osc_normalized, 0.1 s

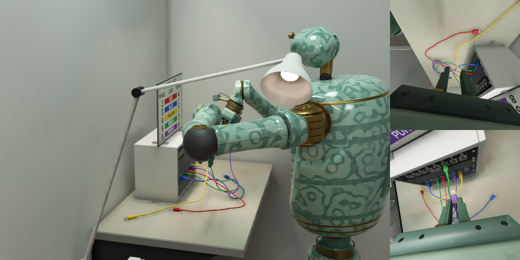R 499 -132 1029, 38 25 -89, 22 -96 -18, 13. L 430 117 1012, 23 -44 -87, 97 7 22, 25. Base. Camera -279 1590 1534, 44 -86 -24, -89 -46 0

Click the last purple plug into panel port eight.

[0.088, -0.035, -0.032, -0.067, -0.086, -0.022, 1.00, 0.022, 0.090, 0.021, -0.018, 0.071, 0.168, 0.54, 0.000, 0.000, 0.000]
